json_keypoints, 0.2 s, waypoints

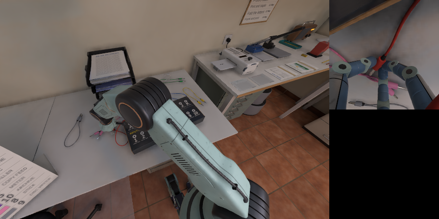R 492 398 745, 20 18 -96, -70 71 -1, 7, tips 0 -24 146, 4 1 146, -7 2 148. Base. Camera 53 183 1394, 58 -21 -79, -34 -94 0
{"arm": {"points": [468.4, 376.6, 860.6, 501.6, 388.3, 745.0, 482.4, 407.8, 744.7], "thumb": [0.0, -23.7, 146.5], "index": [3.7, 1.4, 146.1], "middle": [-7.2, 1.7, 148.1]}, "base": [0.0, 0.0, 0.000]}

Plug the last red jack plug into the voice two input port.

{"arm": {"points": [468.6, 376.3, 869.7, 503.1, 386.1, 753.9, 478.7, 410.8, 753.9], "thumb": [0.0, -5.1, 138.8], "index": [-17.1, -10.1, 130.3], "middle": [18.2, -10.6, 129.4]}, "base": [0.0, 0.1, 0.000]}
